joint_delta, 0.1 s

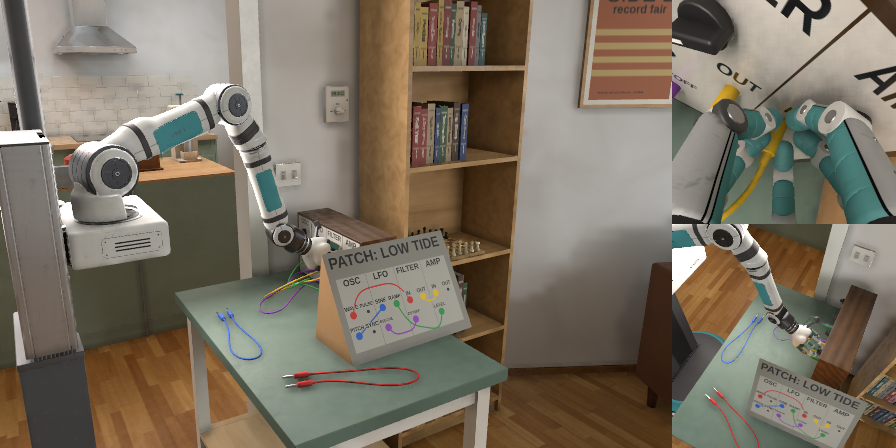R joints -16 63 99 -159 38 -80, 740 134 130, 82 0 -58, -18 -95 -25, 17, tips 0 -16 146, 15 -5 146, 9 13 147, -11 14 147, -18 -7 147. Torso joints 795. Base. Camera -113 -1311 735, 48 83 -27, 86 -50 -1

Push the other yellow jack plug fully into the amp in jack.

R499505495498512504503t500501500i500500500m500500500r502462476l522534477 B500500500
